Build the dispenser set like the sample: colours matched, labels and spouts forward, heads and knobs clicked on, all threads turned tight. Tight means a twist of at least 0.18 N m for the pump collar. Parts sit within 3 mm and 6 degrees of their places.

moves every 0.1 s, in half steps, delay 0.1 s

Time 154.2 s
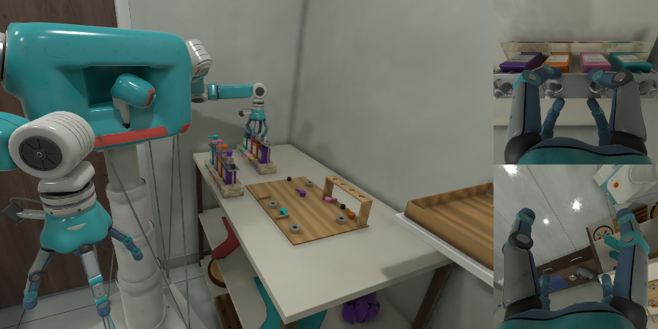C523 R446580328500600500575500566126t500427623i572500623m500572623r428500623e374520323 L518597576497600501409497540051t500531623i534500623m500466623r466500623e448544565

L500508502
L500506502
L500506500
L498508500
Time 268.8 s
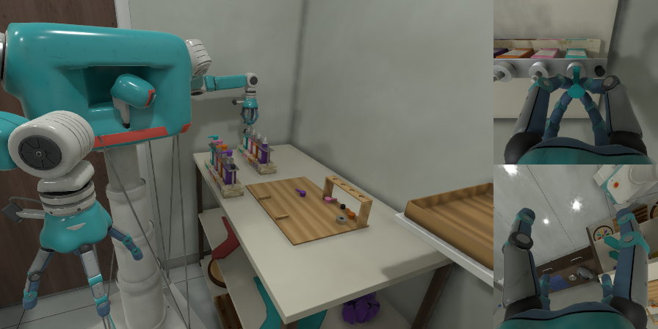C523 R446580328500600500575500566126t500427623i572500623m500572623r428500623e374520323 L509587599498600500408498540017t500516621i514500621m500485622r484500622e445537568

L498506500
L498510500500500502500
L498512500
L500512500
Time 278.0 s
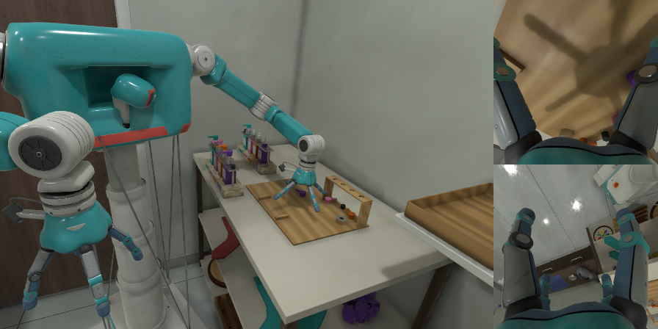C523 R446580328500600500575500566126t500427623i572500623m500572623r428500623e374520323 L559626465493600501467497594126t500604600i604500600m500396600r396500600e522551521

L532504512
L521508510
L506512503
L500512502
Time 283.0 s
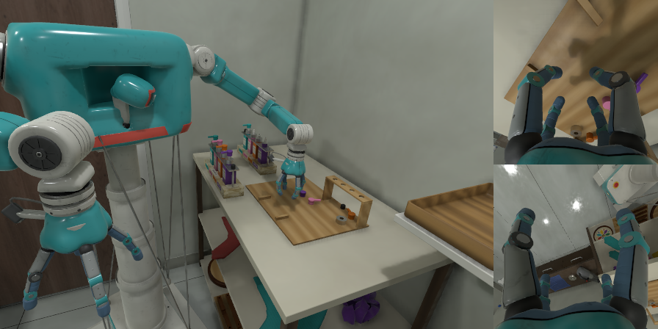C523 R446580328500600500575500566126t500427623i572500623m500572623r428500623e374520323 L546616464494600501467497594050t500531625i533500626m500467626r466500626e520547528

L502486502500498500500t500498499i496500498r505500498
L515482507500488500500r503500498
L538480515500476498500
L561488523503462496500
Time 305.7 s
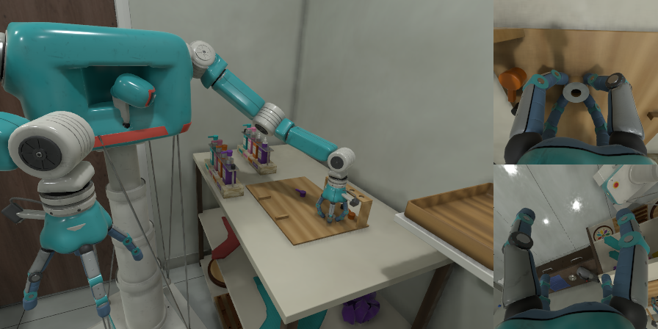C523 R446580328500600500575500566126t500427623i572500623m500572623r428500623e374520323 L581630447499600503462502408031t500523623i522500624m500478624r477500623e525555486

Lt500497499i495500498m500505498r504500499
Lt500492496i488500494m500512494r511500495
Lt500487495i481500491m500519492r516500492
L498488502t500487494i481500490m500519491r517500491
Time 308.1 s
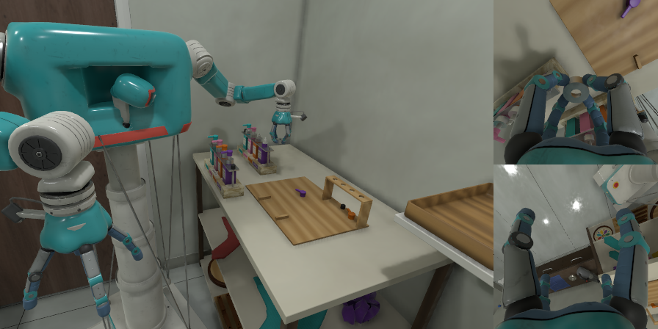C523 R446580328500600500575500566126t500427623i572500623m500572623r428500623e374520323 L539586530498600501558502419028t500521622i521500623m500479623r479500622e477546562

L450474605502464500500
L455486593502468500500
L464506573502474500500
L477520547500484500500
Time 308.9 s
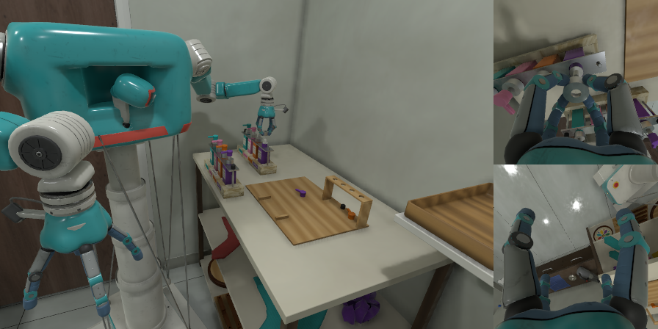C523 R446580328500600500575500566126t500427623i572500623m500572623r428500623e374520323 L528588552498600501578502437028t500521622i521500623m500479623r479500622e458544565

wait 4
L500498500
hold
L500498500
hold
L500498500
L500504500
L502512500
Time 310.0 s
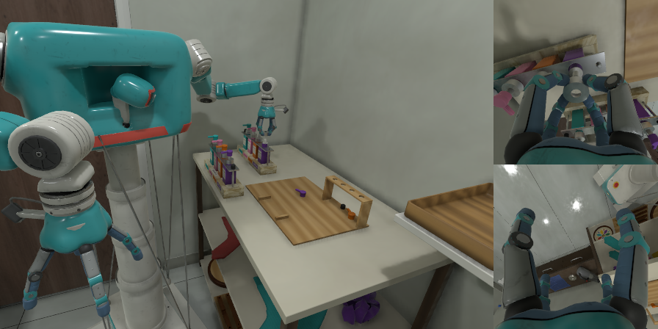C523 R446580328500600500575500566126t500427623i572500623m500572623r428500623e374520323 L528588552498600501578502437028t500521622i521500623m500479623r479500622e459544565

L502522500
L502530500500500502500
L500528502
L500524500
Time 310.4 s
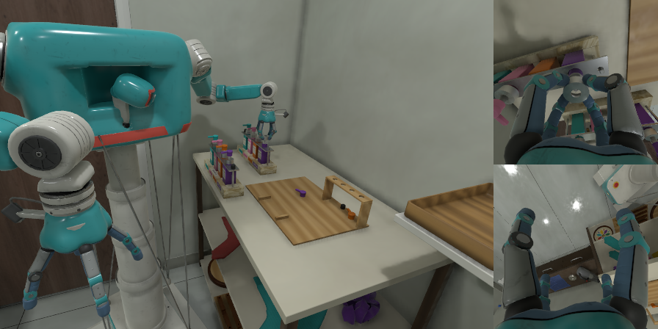C523 R446580328500600500575500566126t500427623i572500623m500572623r428500623e374520323 L528594552497600501578503437028t500521622i521500623m500479623r479500622e459547564

L498518500
L498514502
L498510502
L500508502
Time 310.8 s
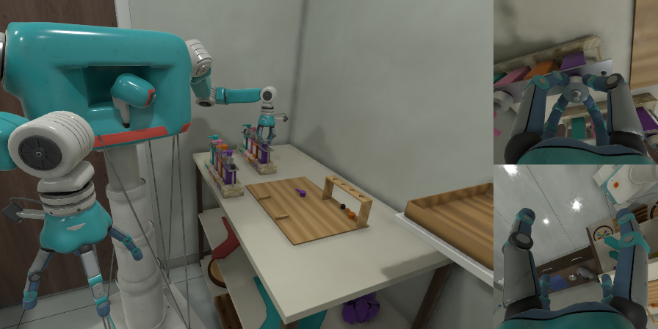C523 R446580328500600500575500566126t500427623i572500623m500572623r428500623e374520323 L528598552497600501578503437028t500521622i521500623m500479623r479500622e458548563

L500506502
hold
hold
hold
L500498500500526500500
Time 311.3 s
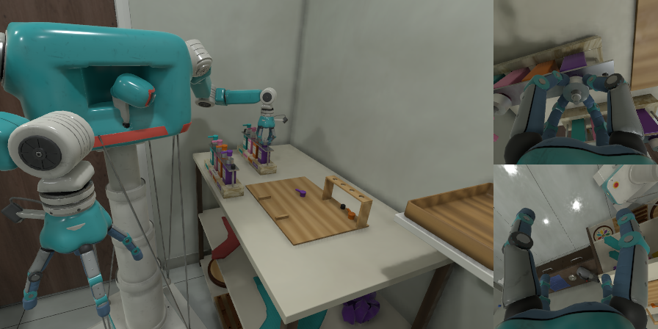C523 R446580328500600500575500566126t500427623i572500623m500572623r428500623e374520323 L528599552497600501578503437028t500521622i521500623m500479623r479500622e458548563

L500498500500558500500
L500498500500584500500e502460523
L500498500498600500500
L498498500498606500500i483501492m501517492e502474513
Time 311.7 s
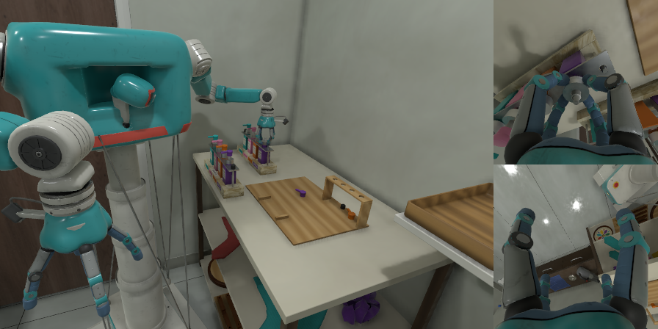C523 R446580328500600500575500566126t500427623i572500623m500572623r428500623e374520323 L528599552497600502539503408028t500521622i521500623m500479623r479500622e459541567

L500498502500610500500m501517492e501488506
L500498502500610500500m501517492e500500500
L500498502500610500500m501517492e500500500
L500498502500610500500m501517492e500500500
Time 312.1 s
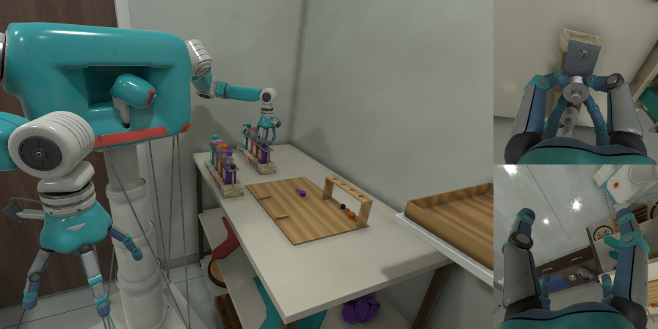C523 R446580328500600500575500566126t500427623i572500623m500572623r428500623e374520323 L528599552497600501459500409028t500521622i521500623m500479623r479500622e459540568

L498498502500608500500m501517492e500502498
L498498502500608500500m501517492e500498500
L500498502500610500500m501517492e500502500
L500498502500612500500m501517492e502500500
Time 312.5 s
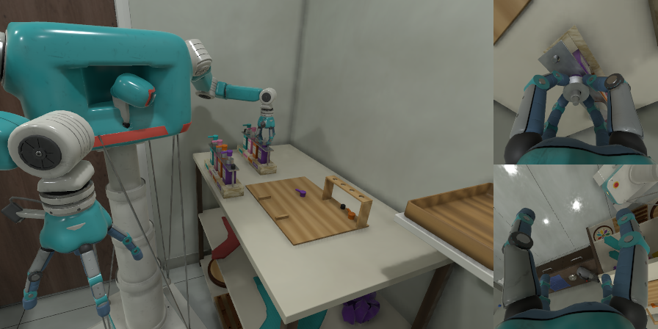C523 R446580328500600500575500566126t500427623i572500623m500572623r428500623e374520323 L528599553497600501405498468028t500521622i521500623m500479623r479500622e459540568

L500498502500610500500m501517492e500500500
L500498502502610500500m501517492e500502498
L500498500502610500500m501517492e502498500
L498500500500608502500m501517492e500500500
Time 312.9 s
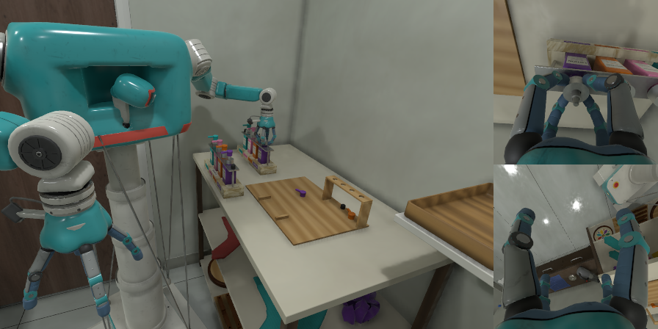C523 R446580328500600500576500566126t500427623i572500623m500572623r428500623e373520323 L528599553497600502413497549028t500521622i521500623m500479623r479500622e459540568

L498498502500610502500m502517492e500498502
L500498502500610500500m502517492e500500500
L500498502500610500500m502517492e498502500
L500498500500610500500m502517492e500498502
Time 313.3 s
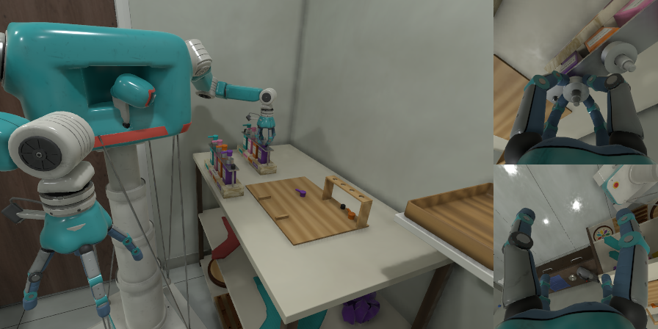C523 R446580328500600500575500566126t500427623i572500623m500572623r428500623e374520323 L528600553497600502477498597028t500521622i521500623m500479623r479500622e459540568

L500498500500610500500m502517492e500502500
L500498502500610500500m502517492e500500500
L500498502500610500500m502517492e500498500
L500498502500610500500i483501492m502517492e500502498
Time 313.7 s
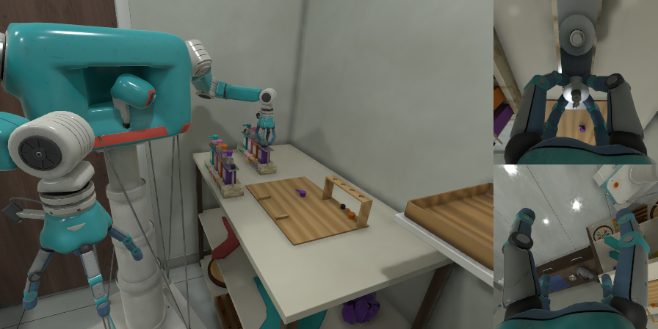C523 R446580328500600500575500566126t500427623i572500623m500572623r428500623e374520323 L528600553497600502557500582028t500521622i521500623m500479623r479500622e459539568

L500498500500610500500i483501492m502517492e500498500
L500498500500610500500i483501492m502517492
L500498500500602500500i483501492m502517492
L500498500500562500500i483501492m502517492
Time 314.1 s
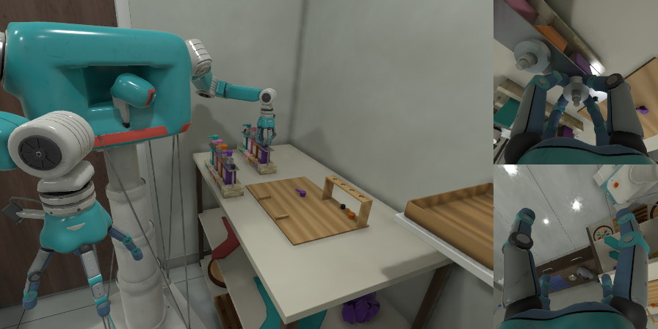C523 R446580328500600500575500566126t500427623i572500623m500572623r428500623e374520323 L528600553497600502599502514028t500521622i521500623m500479623r479500622e460535569

L500498500500522500500i483501492m502517492
Li483501492m502517492
Li483501492m502517492
Lt500491496i487501495m501513495r513501495
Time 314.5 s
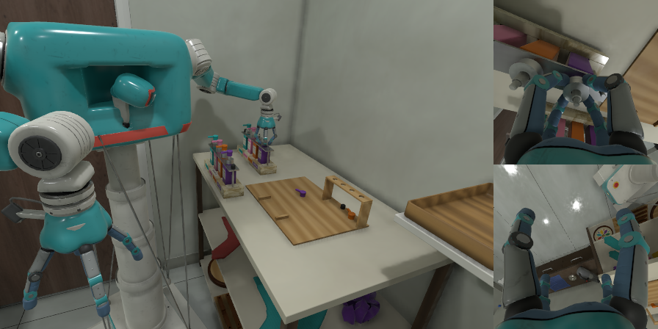C523 R446580328500600500575500566126t500427623i572500623m500572623r428500623e374520323 L528600553497600502600503496029t500521622i521500623m500479623r479500622e460534570

Lt500497499i495500499m500505499r504500499
L500498502500494500500t500501500i501500500m500499500r499500500
L500500502500472500500t500502500i502500500m500498500r498500500e495520493
L500500502500444500500t500503500i503500500m500497500r497500500
L500498500500416500500
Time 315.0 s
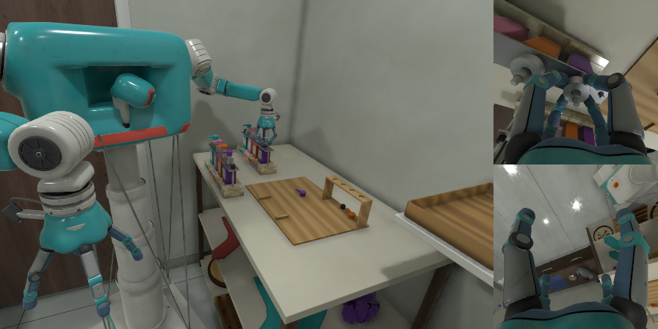C523 R446580328500600500575500566126t500427623i572500623m500572623r428500623e374520323 L528600553497600502598502518034t500524623i523500623m500477623r476500623e459537569

L500498500500396500500t500502500
L500498500500390500500t500500499i501500499e494546477
L498498500502388500500
L500498500502388500500
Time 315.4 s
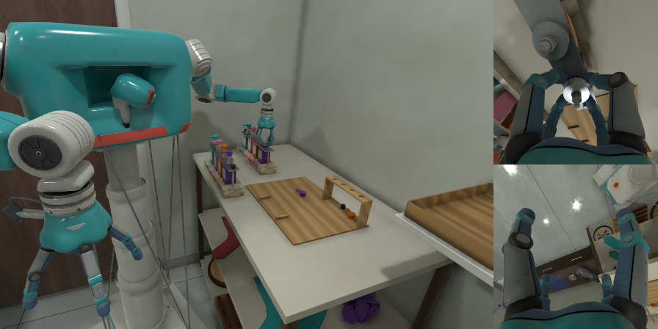C523 R446580328500600500575500566126t500427623i572500623m500572623r428500623e373520323 L528600553497600502555500584036t500525622i524500623m500475623r474500623e458546564

L500498500500388500500t500501500i502500500m500498499e499548471
L500498500500388500500t500501501
L500498500500388500500e501524482
L500498500500390500500t500501501m500499500r499500500e500500498
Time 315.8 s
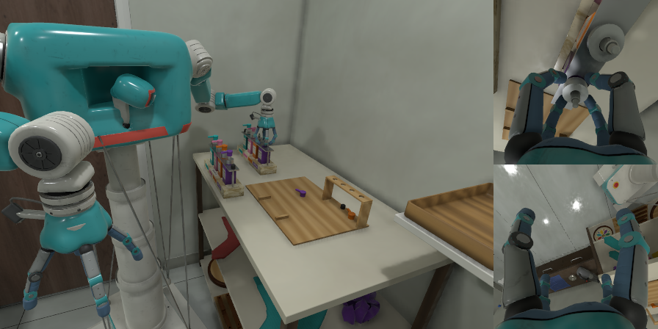C523 R446580328500600500575500566126t500427623i572500623m500572623r428500623e374520323 L528600552497600501473498596038t500526623i526500623m500474622r474500623e458554559

L500498500500388500500e502496502
L500498500500388500500e503504496
L500498498500388500500e502504498
L500498498500388500500e502498502
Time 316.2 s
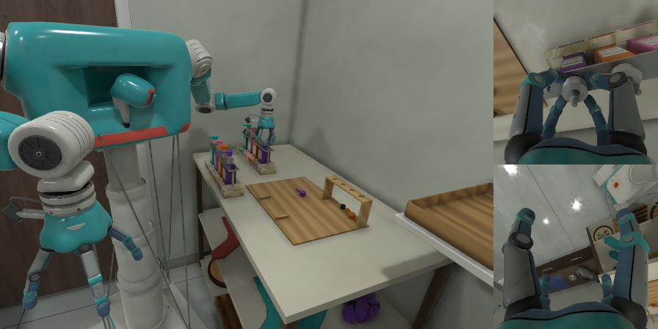C523 R446580328500600500575500566126t500427623i572500623m500572623r428500623e374520323 L528600552497600500410497544039t500526623i526500623m500473623r474500623e458555559

L500498500500388502500e502498502
L500496502500388500500t500501500e501504496
L500498500500388500500e499504496
L500498500500388500500e500498502
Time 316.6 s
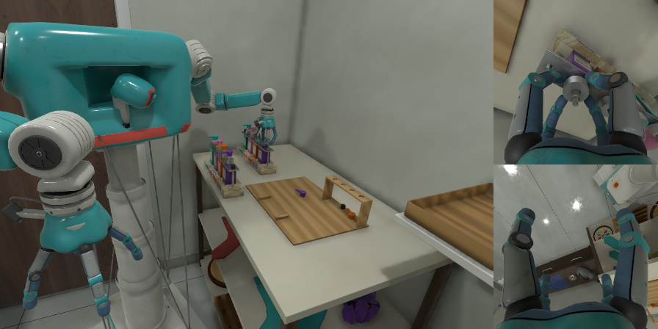C523 R446580328500600500575500566126t500427623i572500623m500572623r428500623e374520323 L528600552497600500408497461040t500527623i526500623m500473623r474500623e458555559

L500498500500388500500e499496504
L500498502500388500500e499504496
L500498502500388500500e499504496
L498498500500388500500e500498502
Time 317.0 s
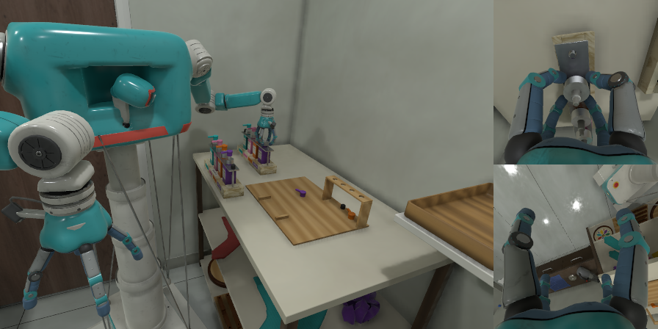C523 R446580328500600500575500566126t500427623i572500623m500572623r428500623e374520323 L528600552498600500468499405040t500527623i526500623m500473623r474500623e458555558

L498498500500388502500e499496504
L500498500500388500500e501504496
L500498502500388500500e501506494
L500498502500388500500
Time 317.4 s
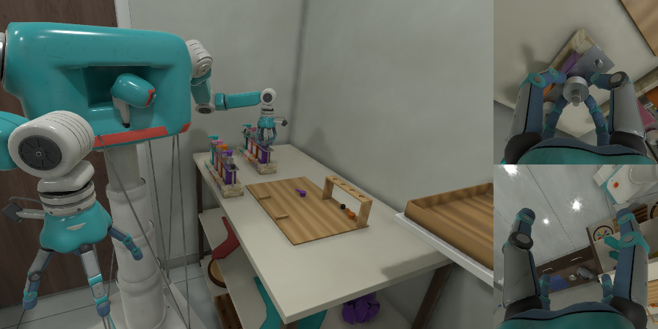C523 R446580328500600500575500566126t500427623i572500623m500572623r428500623e374520323 L528600552498600500550501413040t500527623i526500623m500473623r474500623e458555558

L498498502500396500500
L498498500500434500500e504524480
hold
L500498502
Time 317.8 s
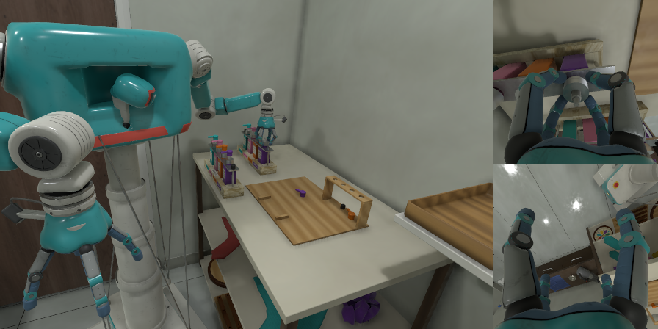C523 R446580328500600500575500566126t500427623i572500623m500572623r428500623e374520323 L528600552498600500586502449040t500527623i526500623m500473623r474500623e458560554

hold
Lt500496500i497500500m500503500r504500500
Lt500495500i496500500m500504500r505500500
hold
Lt500495500i496500500m500504500r505500500
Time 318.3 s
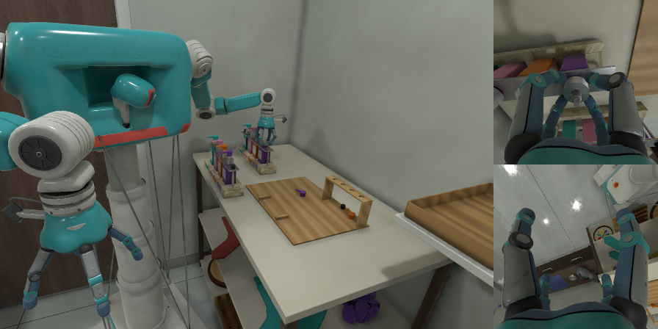C523 R446580328500600500575500566126t500427623i572500623m500572623r428500623e374520323 L528600552498600500586502448034t500524623i524500623m500476623r476500623e458560554

L500498500500506500500t500495500i496500501m500504501r499500500
L500498500500530500500t500501500
L498498502500556500500t500497499i496500499m500504499r506500498
L498500502500582500500t500492496i490500495m500511495r514500495
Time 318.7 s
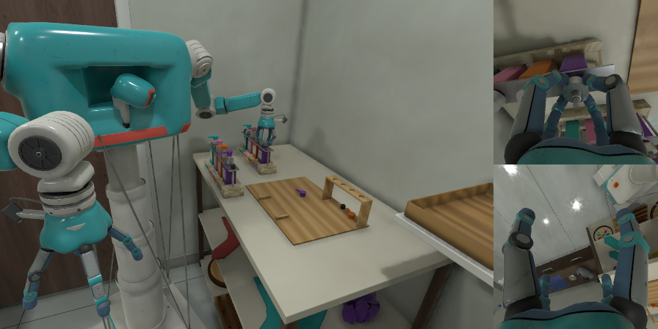C523 R446580328500600500575500566126t500427623i572500623m500572623r428500623e374520323 L528600552498600500576502436032t500523624i522500624m500478624r476500623e458557557

L500500500500600500500t500489495i488500493m500512493r515500494
L500498500500608500500i489500494m500511494
L500498500500610500500t500491496r513500495
L500498500500610500500
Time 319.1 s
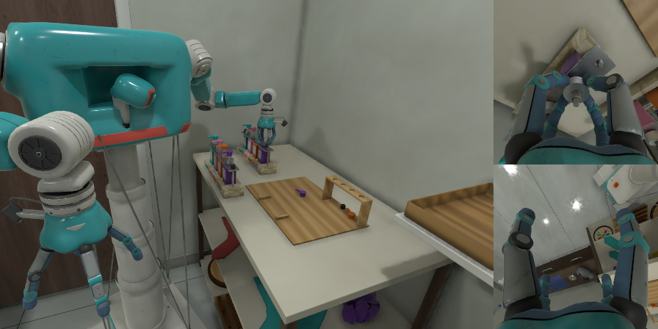C523 R446580328500600500575500566126t500427623i572500623m500572623r428500623e374520323 L528600552497600501512501401029t500521623i521500622m500479622r478500623e458548563

L500498500500610500500
L500498500498610500500
L500498502498610500500e506476511
L500498502500610500500e499488506
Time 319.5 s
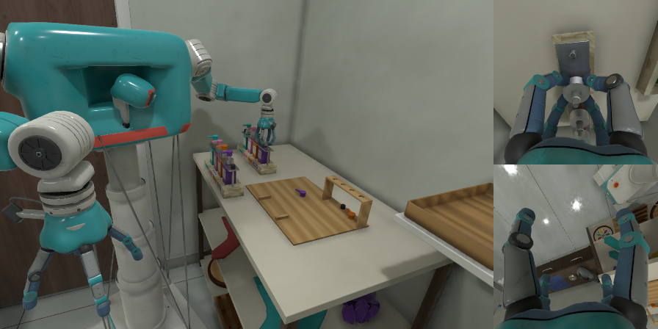C523 R446580328500600500575500566126t500427623i572500623m500572623r428500623e374520323 L528600552497600501434499425029t500521623i521500622m500479622r478500623e459540567

L500498502500610500500e500498502
L500498502500608500500e498504498
L500498502500608500500e496498501
L500498502500610500500e498500500
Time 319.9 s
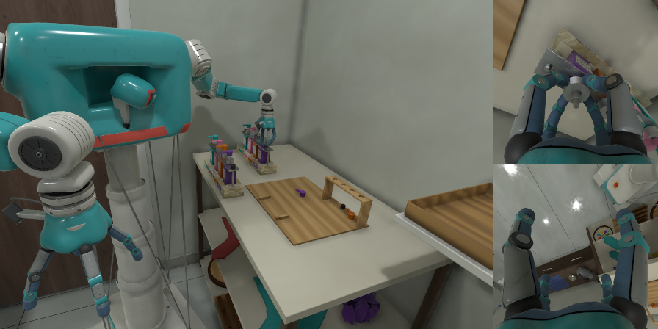C523 R446580328500600500575500566126t500427623i572500623m500572623r428500623e374520323 L528600553497600502400497497029t500521623i521500622m500479622r478500623e459540568

L500498502500610500500e500500500
L500498502500610500500e498500500
L500498502500610500500e498502500
L500498500500610500500e500498502
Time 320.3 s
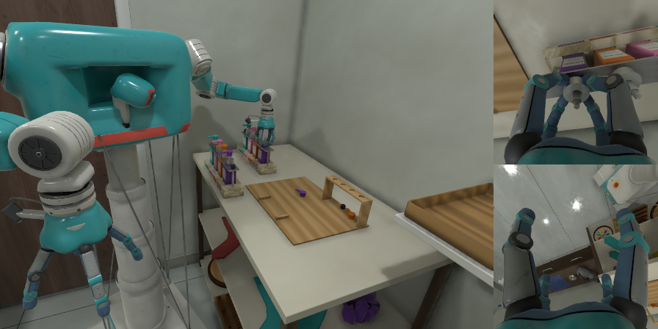C523 R446580328500600500575500566126t500427623i572500623m500572623r428500623e374520323 L528600553497600502431496572029t500521623i521500622m500479622r478500623e459540567

L500498500500610500500e498502500
L500498502500612502500e500498500
L500498502500610502500e500498500
L500498500500610500500e498502500
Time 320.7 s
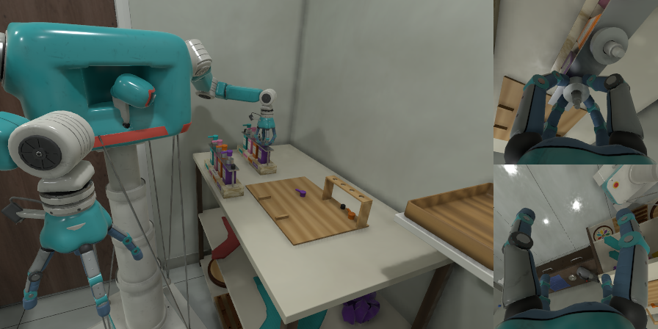C523 R446580328500600500576500566126t500427623i572500623m500572623r428500623e374520323 L528600553497600502507498600029t500521623i521500622m500479622r478500623e459539568

L498498500500610500500e496504499
L498498502500610500500e498504498
L500498502500610500500
L500498500500610500500e508468514
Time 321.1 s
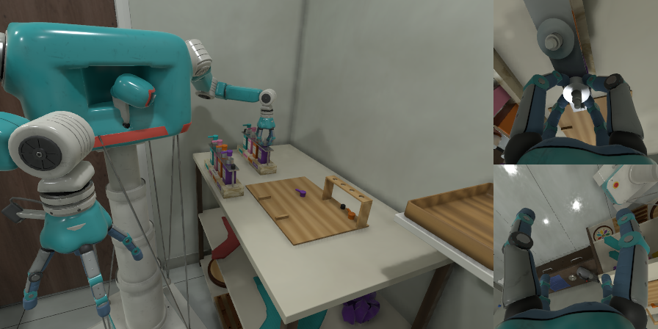C523 R446580328500600500575500566126t500427623i572500623m500572623r428500623e374520323 L528601553498600502579500562029t500521623i521500622m500479622r478500623e459538568

L500498500500602502500
L500498500500564500500
hold
hold
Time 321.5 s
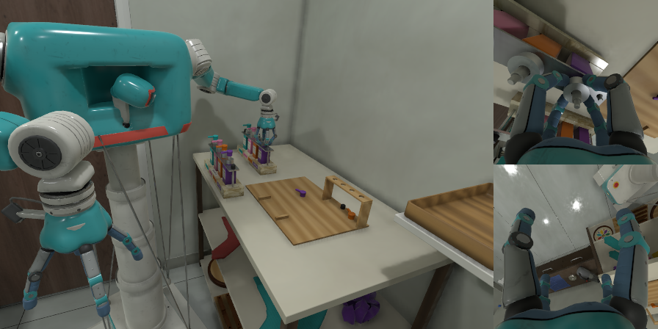C523 R446580328500600500575500566126t500427623i572500623m500572623r428500623e374520323 L528601553498600502600502507029t500521623i521500622m500479622r478500623e460533570

hold
Lt500493498i492501497m501508497r510501497
L500498502500494500500t500498499i497500499m500503499r503500499
L500498502500472500500t500501500i501500500m500499500r499500500
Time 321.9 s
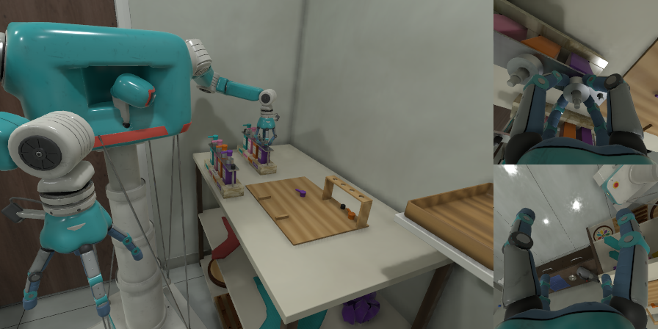C523 R446580328500600500575500566126t500427623i572500623m500572623r428500623e374520323 L528601553498600501600502509030t500522623i521500622m500479622r478500623e460534570

L500498502502444500500t500502500i502500500m500498500r498500500
L500498500502418500500t500503500i503500500m500497500r497500500e494534487
L500498500500398500500t500503500i503500500m500497500
L500498500500390500500
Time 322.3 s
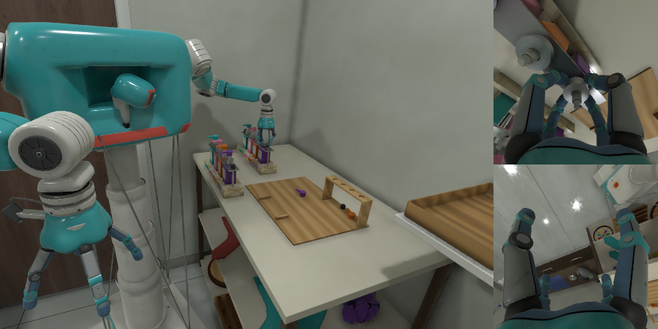C523 R446580328500600500575500566126t500427623i572500623m500572623r428500623e374520323 L528601553498600502578500562036t500525623i524500623m500475623r475500623e459540567

L500498500500390500500e494546477
L500498500500390500500t500501500i502500500r499500500
L500498500500388500500
L500498500500388500500m500499500e500548467
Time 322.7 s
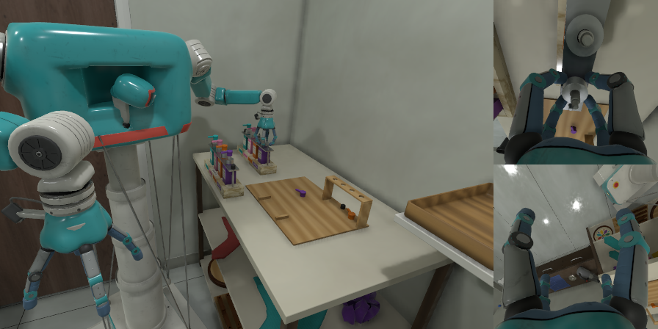C523 R446580328500600500575500566126t500427623i572500623m500572623r428500623e374520323 L528601552497600502506498600039t500526623i526500623m500474623r474500623e458550562

L498498500500390500500e501536474
L498498500500390500500e502518488
L500498500500390500500i501500501e503506496
L502498498500390500500e504500501
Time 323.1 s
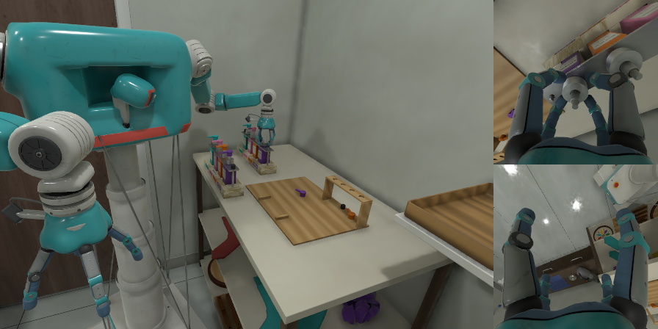C523 R446580328500600500575500566126t500427623i572500623m500572623r428500623e374520323 L528601552497600501430497571039t500526623i526500623m500473623r474500623e458555559

L500496498500388500500e502496502
L500498500500388500500e500500498
L500498500500390500500e500502498
L500498500500390500500e500500502
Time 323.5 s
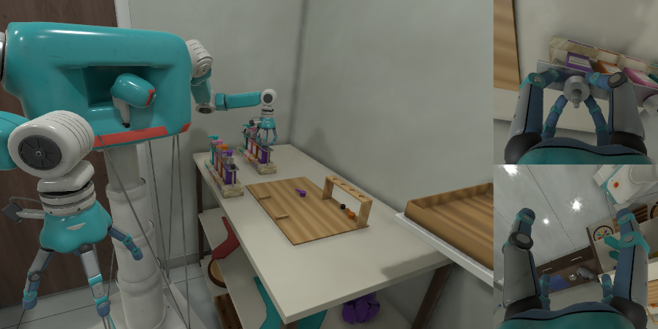C523 R446580328500600500575500566126t500427623i572500623m500572623r428500623e373520323 L528601552497600501400497495040t500526623i527500623m500473623r474500623e458555558

L500496500500388500500e500498502
L500496502500390500500e499504496
L500498502500398500500e498502498
L500500500500434500500
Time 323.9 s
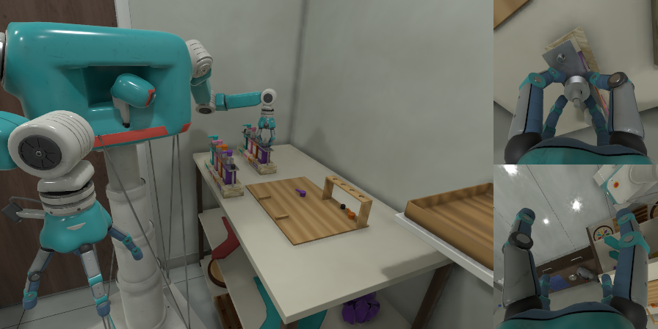C523 R446580328500600500575500566126t500427623i572500623m500572623r428500623e374520323 L528600552497600500435498424040t500526623i527500624m500473623r474500623e458555558

hold
hold
hold
L498498502t500495500i494500500m500504501r505500500
hold
